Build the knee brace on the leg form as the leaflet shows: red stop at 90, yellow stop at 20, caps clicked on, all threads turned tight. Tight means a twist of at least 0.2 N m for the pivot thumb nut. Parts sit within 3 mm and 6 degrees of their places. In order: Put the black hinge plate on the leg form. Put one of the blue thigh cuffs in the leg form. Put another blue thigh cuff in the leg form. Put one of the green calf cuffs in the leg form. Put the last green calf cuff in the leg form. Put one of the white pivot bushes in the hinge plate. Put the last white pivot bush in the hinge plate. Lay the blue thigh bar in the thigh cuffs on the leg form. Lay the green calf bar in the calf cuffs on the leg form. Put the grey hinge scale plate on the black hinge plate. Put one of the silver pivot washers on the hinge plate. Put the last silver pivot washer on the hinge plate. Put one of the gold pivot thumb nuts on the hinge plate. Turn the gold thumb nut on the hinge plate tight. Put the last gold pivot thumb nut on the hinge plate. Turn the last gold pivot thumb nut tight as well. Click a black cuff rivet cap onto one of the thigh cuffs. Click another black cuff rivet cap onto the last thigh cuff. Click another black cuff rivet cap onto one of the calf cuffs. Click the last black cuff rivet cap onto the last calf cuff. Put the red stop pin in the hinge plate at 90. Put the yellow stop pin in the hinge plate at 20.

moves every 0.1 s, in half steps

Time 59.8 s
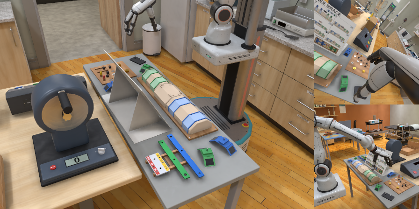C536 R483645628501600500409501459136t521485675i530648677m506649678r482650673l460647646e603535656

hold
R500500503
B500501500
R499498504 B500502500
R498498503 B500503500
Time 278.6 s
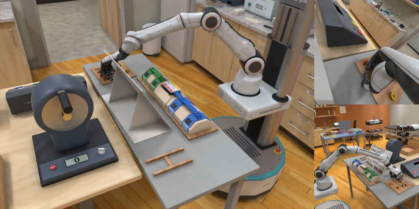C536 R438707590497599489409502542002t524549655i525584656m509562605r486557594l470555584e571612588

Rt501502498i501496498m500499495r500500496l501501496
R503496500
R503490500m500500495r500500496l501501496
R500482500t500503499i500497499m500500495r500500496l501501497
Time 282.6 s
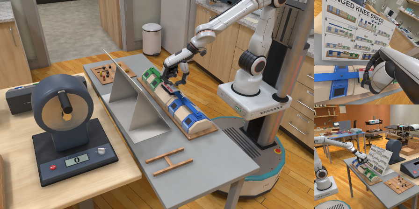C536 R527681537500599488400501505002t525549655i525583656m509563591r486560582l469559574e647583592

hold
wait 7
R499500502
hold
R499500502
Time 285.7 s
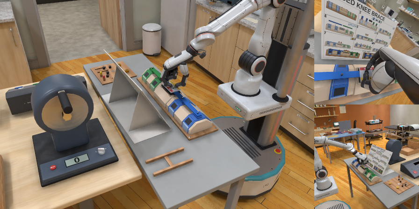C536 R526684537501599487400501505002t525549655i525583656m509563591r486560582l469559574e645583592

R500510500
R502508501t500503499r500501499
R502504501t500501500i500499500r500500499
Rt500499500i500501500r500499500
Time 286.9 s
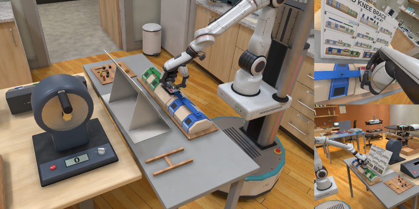C536 R526686537501599489400502505007t524546655i525587657m509562603r486557591l469556579e644583591

Rr500500503l501500502
Rl500500502
R500496503i499501500m500500501l500500502
R493482510l500500503
R482468519
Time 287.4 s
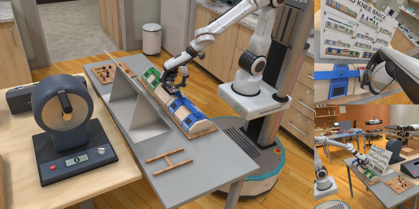C536 R526684538501599489400501505007t524546655i525588657m509562605r486557594l469556583e645583591

R463470535l501499502
R447482550500498500500
R433492563502498501500
R424494571504498501500
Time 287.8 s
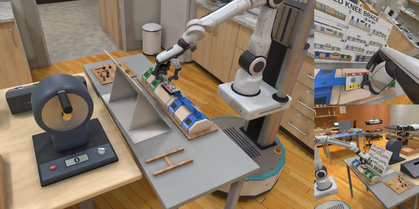C536 R515680547501599489400502504007t524546655i525588657m509562605r486557594l470555585e640583589

R420496573504496501500
R418498577503496502500
R419500575503498502500
R420500573505498503500
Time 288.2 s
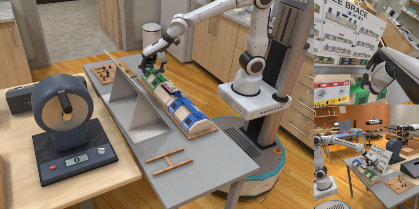C536 R497680563503600491400503501007t524546655i525588657m509562605r486557594l470555585e626583586

R422502574505498503500
R421504576505498503500
R421508576
R422510574503498502500
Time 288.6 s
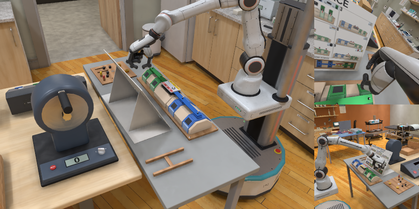C536 R482681578503600493400502499007t524546655i525588657m509562605r486557594l470555585e611587588

R422512574505498503500
R422514574505498503500
R425516574505498503500
R426516572504496505500
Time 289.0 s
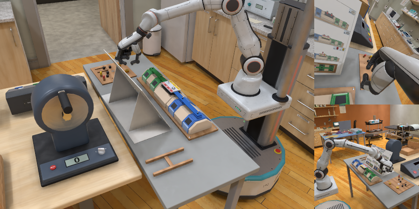C536 R463684596503600496400503496007t524546655i525588657m509562605r486557594l470555585e594594593

R431514566
R435514559503498502500
R442514554
R449516547502498504500
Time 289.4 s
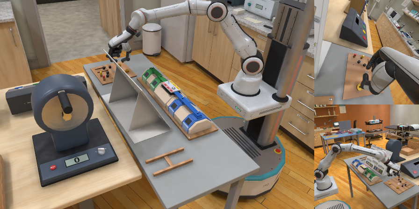C536 R448688610503600497400503494007t524546655i525588657m509562605r486557594l470555585e579605599

R458518541504498505500
R464522533
R473524525
R480526518502500501500
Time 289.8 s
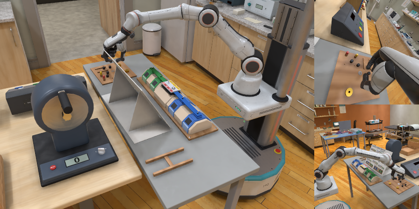C536 R440693618502600499400502492007t524546655i525588657m509562605r486557594l470555585e571614604

R490524507
R499520502
R503514500i501500500
R501508498
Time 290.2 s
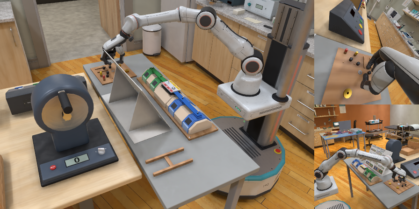C536 R438698619502600499400502492007t524546655i525588657m509562605r486557594l470555585e569617604

Ri500500499
Ri499500500
hold
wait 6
R504496498
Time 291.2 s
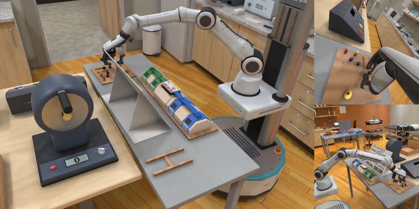C536 R438698619501600499400501492007t524546655i525588657m509562605r486557594l470555585e569617604

hold
hold
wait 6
R499510492
R496522485
